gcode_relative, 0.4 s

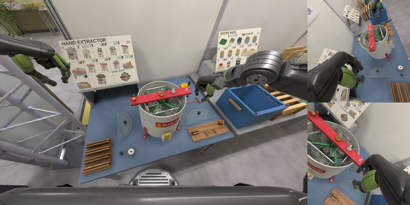R 416 -212 1058, 0 -1 -100, 91 41 0, 13, tips 15 27 125, 15 66 126, 6 44 75, -10 40 66, -22 40 59. L 358 298 1194, 0 0 -100, -64 77 0, 15, tips 15 -32 124, 23 -62 125, 6 -62 125, -10 -40 66, -22 -39 60. Base. Camera 98 0 1395, 64 0 -77, 0 -100 0

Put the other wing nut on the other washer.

T1 G91 G1 X-6.7 Y-88.3 Z-24.2 A0.1 B0.4 C-0.5 S13.7
T2 G91 G1 X-0.1 Y-0.4 Z0.1 A0.0 B0.0 C0.0 S14.9
